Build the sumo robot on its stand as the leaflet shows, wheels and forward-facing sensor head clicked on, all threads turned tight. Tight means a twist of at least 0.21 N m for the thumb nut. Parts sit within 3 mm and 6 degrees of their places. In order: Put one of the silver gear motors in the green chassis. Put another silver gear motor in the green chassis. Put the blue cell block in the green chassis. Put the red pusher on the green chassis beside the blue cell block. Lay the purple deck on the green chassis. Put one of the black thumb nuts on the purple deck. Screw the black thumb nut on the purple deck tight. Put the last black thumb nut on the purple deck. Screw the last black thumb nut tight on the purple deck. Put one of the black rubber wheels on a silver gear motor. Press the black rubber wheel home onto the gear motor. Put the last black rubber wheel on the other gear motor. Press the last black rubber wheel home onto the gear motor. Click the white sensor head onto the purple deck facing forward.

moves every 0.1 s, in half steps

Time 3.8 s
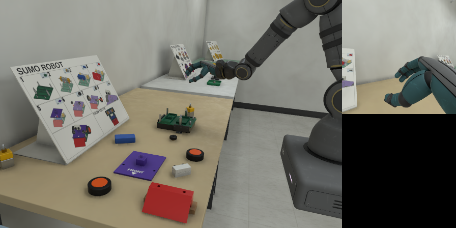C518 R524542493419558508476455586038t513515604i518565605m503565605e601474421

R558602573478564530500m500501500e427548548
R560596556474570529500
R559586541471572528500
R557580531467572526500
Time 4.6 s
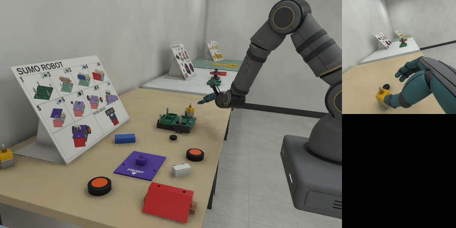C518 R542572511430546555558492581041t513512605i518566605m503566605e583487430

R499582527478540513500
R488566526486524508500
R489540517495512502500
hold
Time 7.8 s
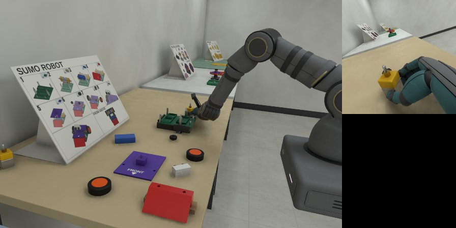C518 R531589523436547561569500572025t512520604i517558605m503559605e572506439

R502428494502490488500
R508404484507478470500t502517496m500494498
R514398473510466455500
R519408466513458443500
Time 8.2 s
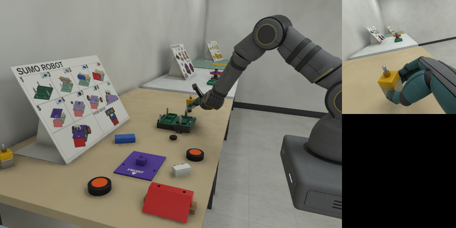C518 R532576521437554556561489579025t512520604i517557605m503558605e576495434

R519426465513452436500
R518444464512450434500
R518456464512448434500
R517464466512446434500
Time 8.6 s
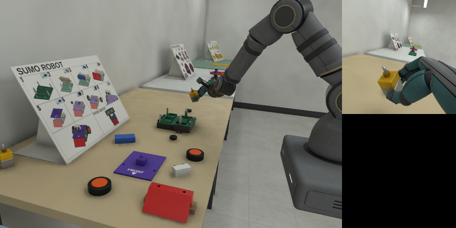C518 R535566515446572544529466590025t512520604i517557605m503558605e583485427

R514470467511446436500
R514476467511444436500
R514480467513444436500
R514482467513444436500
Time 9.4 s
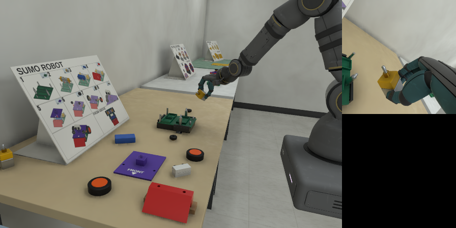C518 R541561503482593533447463576025t513520604i517557605m503558605e597475420

R503498492501488485500
hold
hold
hold
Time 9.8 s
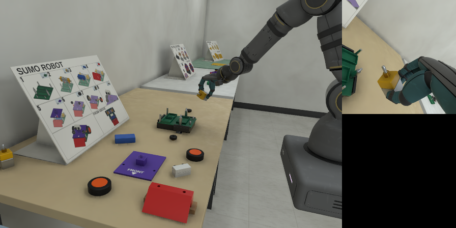C518 R541561502487594533441466573025t513520604i517557605m503558605e598475420

hold
B507503500
B520509500
B534516500
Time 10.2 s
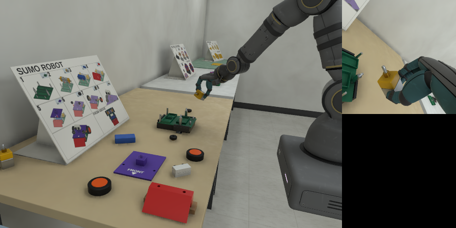C518 R536560502486594533441466573025t513520604i517557605m503558605e594475419

B544521500
B550523500
B552524501
R499498502 B550523501
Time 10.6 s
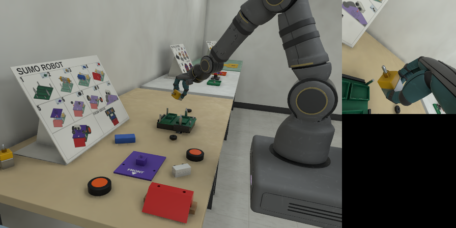C518 R512561498487594533441466573025t513520604i517557605m503558605e571475416

B543520500
B532514500
B518508500
hold
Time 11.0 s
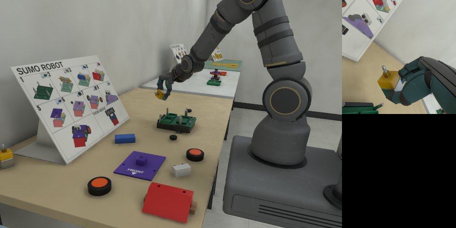C518 R498561496487594533441466573025t513520604i517557605m503558605e556475414

hold
hold
hold
hold
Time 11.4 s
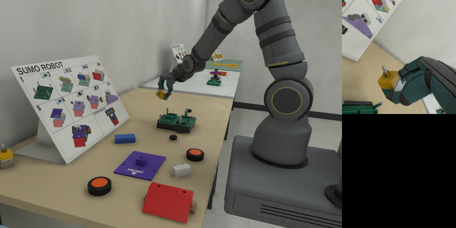C518 R499561497487594533441466573025t513520604i517557605m503558605e556475414

hold
R504500489504482482500
R509502476507462462500
R513506464511448447500
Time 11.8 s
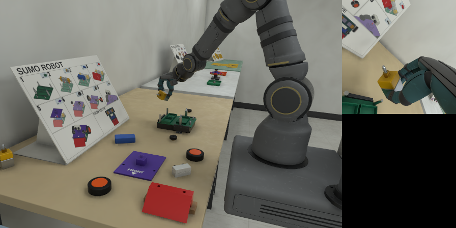C518 R500561495491594533432470567025t513520604i517557605m503558605e557474414

R515516459513442441500
R516540457514440443500
R515562459515444448500
R511574470509458463500
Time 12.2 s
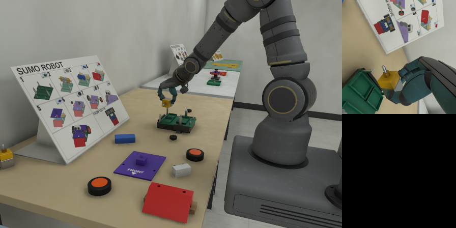C518 R504568488510590543407494536025t513520604i517557605m503558605e560473414

R504572482506476477500
R502550494
hold
hold
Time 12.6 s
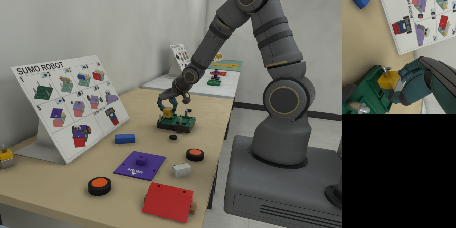C518 R504575487514588545404500529025t513520604i517557605m503558605e555476416

R500502500
hold
hold
R497506501495498492500
R495512502491496484500
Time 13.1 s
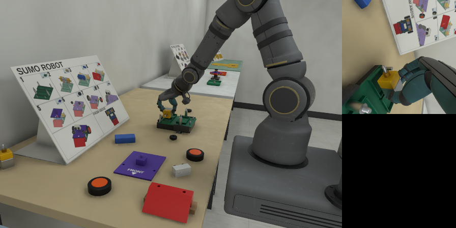C518 R504576486515589544404502529025t513520604i517557605m503558605e555476417

R494516504491498479500
R492516504492498480500
R492514504495500485500
R490512503498500493500
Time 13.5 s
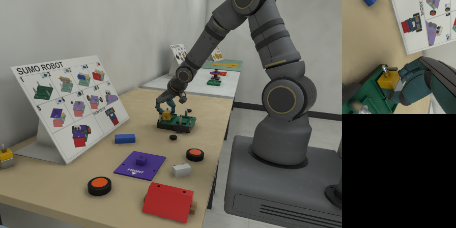C518 R503579487524588541405513527025t513520604i517557605m503558605e554478420

R496510500502500505500
R503510499505500515500
R505510498505500521500
R507510498505500521500
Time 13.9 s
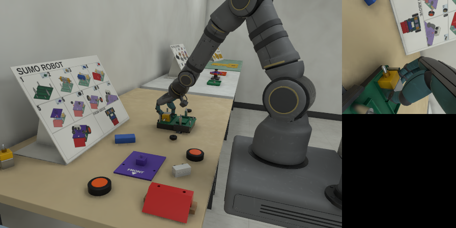C518 R503580487519589542404507528025t513520604i517557605m503558605e552478420

R504508500505500515500
hold
hold
R502502501
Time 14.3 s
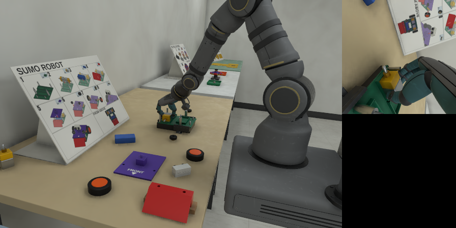C518 R504581487513589544404500528025t513520604i517557605m503558605e551478419

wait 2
Rt500509498i500495499m500497499
Rt500499500i500499500m500499500
Ri500501500m500501500
Rt500498500i500501500m500502500
Rt500498500i500502500m500503500
Rt500498500i500503500m500503500
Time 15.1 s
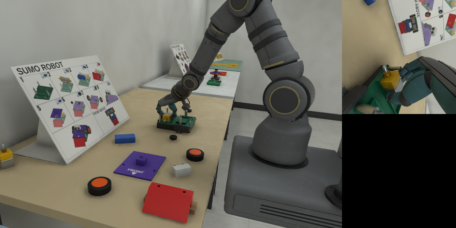C518 R504581487513589544404500528030t512517604i517560606m503560605e551478419

Rt500494500i500508500m500506500
Ri500506500
hold
Rm501502500
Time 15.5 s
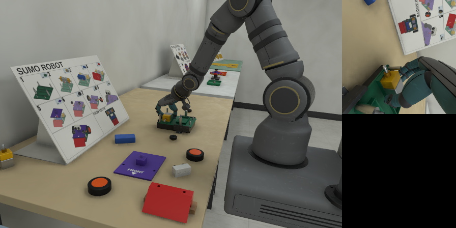C518 R504582487513589544404500528041t512512604i517566606m503566605e551478419

hold
hold
R500486500
R500460500
R497434497500498500500
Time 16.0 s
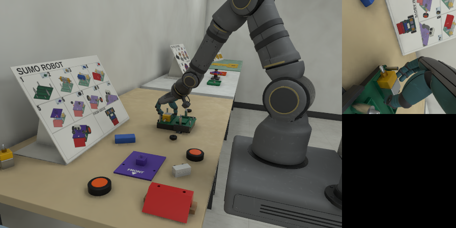C518 R504578487513589544404500528042t512512604i517566606m504567605e552477419

R489414490502496501500
R482408479504492501500
R472410466504490501500
R461416449506486502500
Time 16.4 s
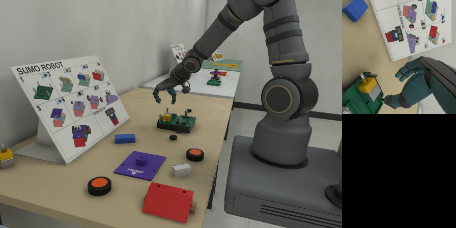C518 R500564483510588546403499523042t512512604i517566606m504567605e563473414

R446418431508484501500
R430420412510478502500
R417424397512474502500
R408434385513470505500
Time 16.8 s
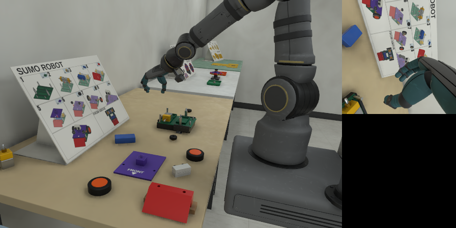C518 R489551469503585552401497511042t512512604i517566606m504567605e568470406

R402444379513466505500
R400456378515462506500
R400466378515460506500
R399478380517460506500
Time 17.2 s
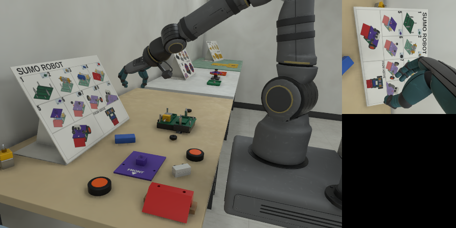C518 R473543449489580559401494490042t512512604i517566606m504567605e569469402

R397490379517460506500
R395500380519458507500e455512528
R393510380519456507500
R392520382519456507500
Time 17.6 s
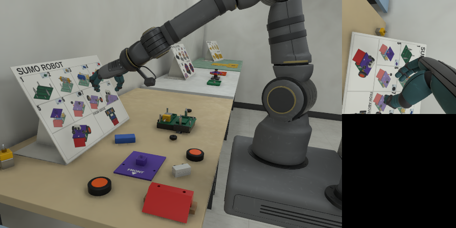C518 R455543429473573562406494467042t512512604i517566606m504567605e562471405

R390530381517456506500
R389542385517458506500
R390552389517460506500
R392564394515464506500
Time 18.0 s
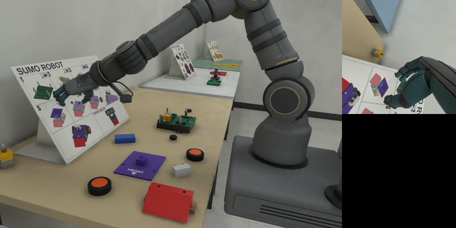C518 R437550410457566561416495445042t512512604i517566606m504567605e547478412

R392574399515466506500
R393584407513468505500
R394594418513472505500
R398602435511476504500
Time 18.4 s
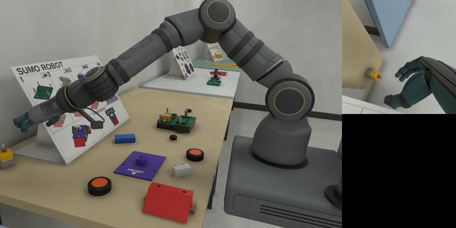C518 R419563394445561557427498432042t512512604i517566606m504567605e529493413

R408606454509480503500
R426598475508484503500
R446582495506488502500
R465558508
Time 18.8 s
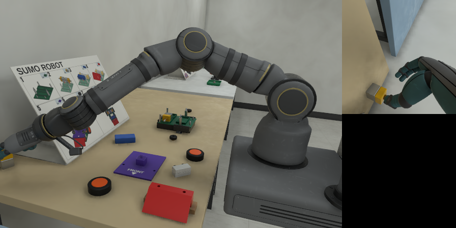C518 R407578390439558554433500426042t512512604i517566606m504567605e517511409

R481534510
R493514508502498501500
R499504504
hold
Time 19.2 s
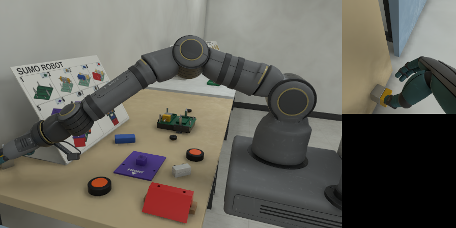C518 R405581391439557554434500425042t512512604i517566606m504567605e516515409

hold
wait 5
R486510516t500501500
R470524529
R460536539
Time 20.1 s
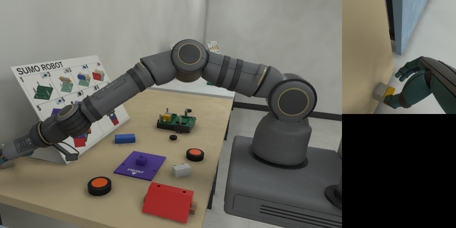C518 R402584393439557554434500425041t512512604i517566606m504567605e515518409

R458538540
R463532536
R471524528
R481514517
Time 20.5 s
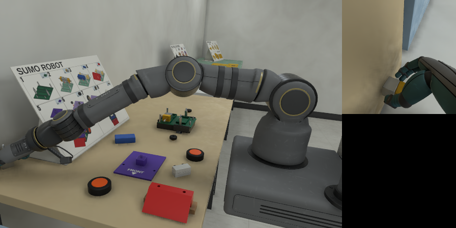C518 R397589399439557554434500425041t512513604i517566606m504567605e512527405

hold
hold
hold
hold
Rt500503500i500497500m500497500
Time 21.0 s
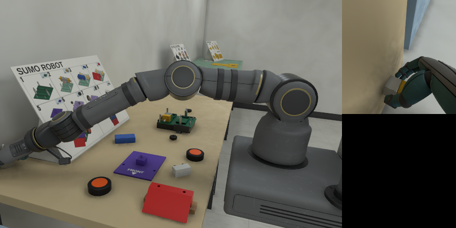C518 R396590399439557554434500425041t512513604i517566606m504567605e512529404

Rt500505500i500495500m500495500
Ri500494500
Rt500505500i500494500m500495500
Rt500504500i500494500m500495500
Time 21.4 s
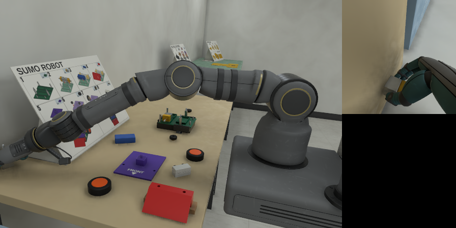C518 R396590399439557554434500425030t513518605i517560606m504561605e512529404

Rt500504500i500494500m500495500
Rt500499500i500499500m500495500
Rt500502500i500497500m499500500
Rt501509498i500494498m500499499
Rt501517496i500490497m500497499
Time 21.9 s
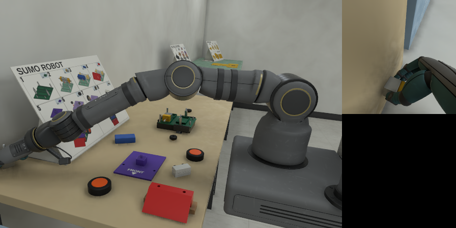C518 R396590399439557554434500425026t513518605i517557606m503558605e512529404

R502494501t502520495i500488496m500495498
R502470501498500499500
R504442500496502499500i500487496m500494498
R522412491495504496500
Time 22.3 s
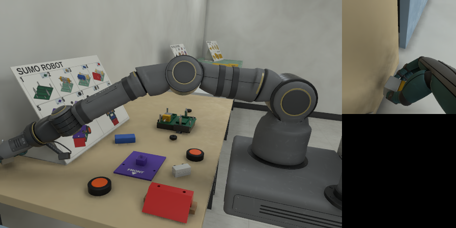C518 R396585399439558554434500425025t513519605i518557605m503558605e512526403

R544396484493510491500e533374474
R573388480492514486500e548354473
R597390478489520483500
R619396478487524478500
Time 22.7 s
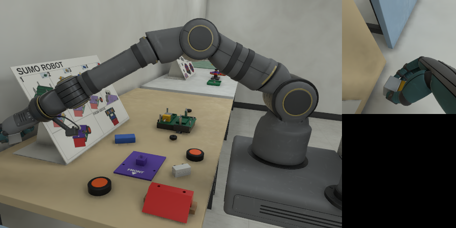C518 R407567395448565555428501431025t513519605i518556605m503557605e519505400

R635404480486528474500
R647414488483534470500
R653422501479538469500
R654434521475544469500
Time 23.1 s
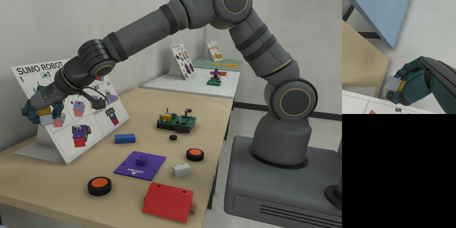C518 R431553394469577556417506445025t513519605i518556605m503557605e534485402

R651444543470550472500
R643458570465554474500
R634470594461556479500
R621482617459556485500
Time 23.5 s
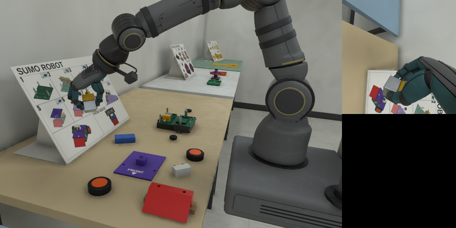C518 R455547406495589545405509470025t513519605i518556605m503557605e552474404

R608492634457554490500
R595500646455552494500
R586506655454548498500
R577510661454544502500
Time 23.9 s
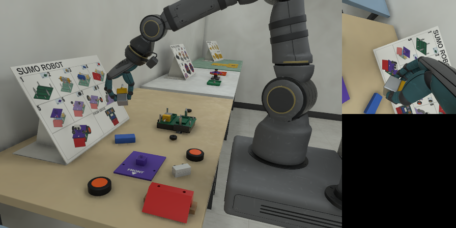C518 R471547428507598521400508496025t513519605i518556605m503557605e563471405

R570514662456540505500
R568518663454536509500
R567520665455532511500
R567522665455528513500e506528598
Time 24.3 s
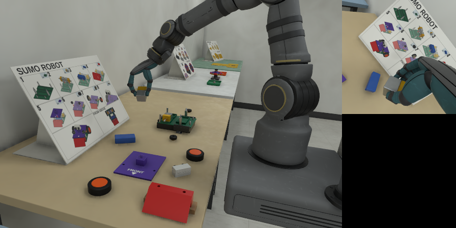C518 R482551454505600494401506514025t513519605i518556605m503557605e565472413

R570526664454524515500e512540613
R573528661454520515500e518554624
R576534658455518518500
R583542650455514518500
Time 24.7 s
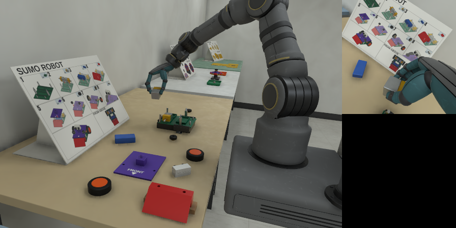C518 R493555480494595468403502524025t513519605i518556605m503557605e567480432

R587554639456510520500
R584574614460506517500
R571588586467506514500
R545590551478504507500
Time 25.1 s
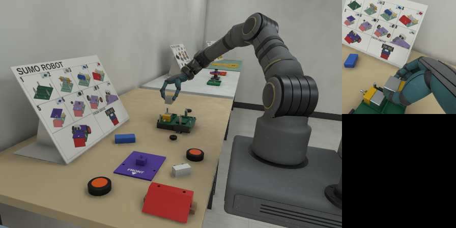C518 R506567497484584448404499528025t513519605i518556605m503557605e571497451

R523580524
R508552507494502500500
R502528501
hold
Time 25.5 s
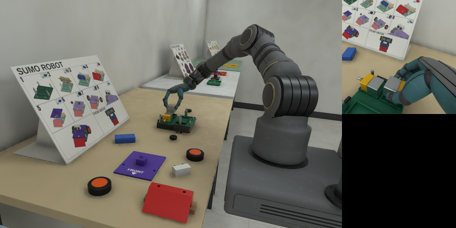C518 R507575499483582445404500529025t513519605i518556605m503557605e571505456

hold
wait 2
R500498500
R500500500501500498500
R498504499502500490500
